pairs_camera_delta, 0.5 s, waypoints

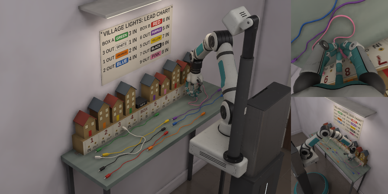R 295 -19 2674, -1 87 49, -75 -34 57, 18, tips 0 -16 147, 15 -5 146, 11 13 147, -11 13 147, -15 -5 147. Base. Camera 2229, 1 -86 -50

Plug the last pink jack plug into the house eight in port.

position x=-4 y=+3 z=+5 rotation rx=+0.4 ry=+0.2 rz=+0.0 grip=-15 thumb thumb_x=+0 thumb_y=+0 thumb_z=+0 index index_x=+0 index_y=+0 index_z=+0 middle middle_x=-14 middle_y=-1 middle_z=-5 ring ring_x=+14 ring_y=-3 ring_z=-6 little little_x=+0 little_y=+0 little_z=+0 | base forward=+0 left=+0 turn_left=+0.0
